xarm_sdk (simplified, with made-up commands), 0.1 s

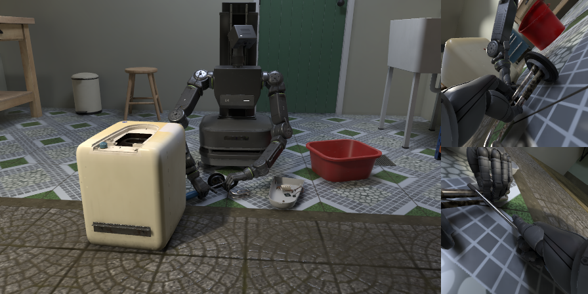R 557 -151 -4, -21 4 -98, 66 74 -11, 0, tips 53 82 65, 19 38 46, 5 26 53, -9 24 52, -24 36 63. L 514 -41 28, 20 -48 -85, -22 83 -52, 0, tips 13 -32 103, 18 -47 105, 4 -42 104, -10 -39 102, -23 -45 91. Base. Camera 2111 3 779, -95 -5 -31, -5 100 0
right.set_servo_cartesian([556.5, -151.4, -4.1, -173.3, -10.3, 136.9])
right.set_gripper_position(0)
right.move_thumb(52.7, 82.4, 64.7)
right.move_index(19.1, 38.1, 45.8)
right.move_middle(4.7, 25.5, 53.3)
right.move_ring(-8.8, 23.5, 52.4)
right.move_little(-23.9, 36.1, 62.8)
left.set_servo_cartesian([513.9, -41.3, 28.4, -148.7, 3.6, -163.1])
left.set_gripper_position(3)
left.move_thumb(13.3, -31.7, 103.3)
left.move_index(17.6, -47.4, 105.3)
left.move_middle(3.7, -41.9, 103.6)
left.move_ring(-10.5, -39.4, 102.1)
left.move_little(-23.1, -45.1, 90.7)
base.move(0.0, 0.0, 0.0)

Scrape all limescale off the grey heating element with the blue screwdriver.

right.set_servo_cartesian([534.4, -158.8, -5.0, -173.3, -10.4, 147.8])
right.move_thumb(53.8, 80.8, 66.8)
right.move_index(19.3, 41.5, 46.4)
right.move_middle(4.4, 28.0, 48.7)
right.move_ring(-9.8, 25.4, 49.0)
right.move_little(-24.0, 35.7, 60.0)
left.set_servo_cartesian([512.1, -40.5, 22.7, -148.6, 3.9, -163.3])
left.set_gripper_position(0)
left.move_thumb(12.2, -68.4, 80.7)
left.move_index(15.5, -23.8, 93.5)
left.move_middle(4.7, -24.1, 90.9)
left.move_ring(-9.4, -34.7, 99.6)
left.move_little(-21.1, -43.1, 89.9)
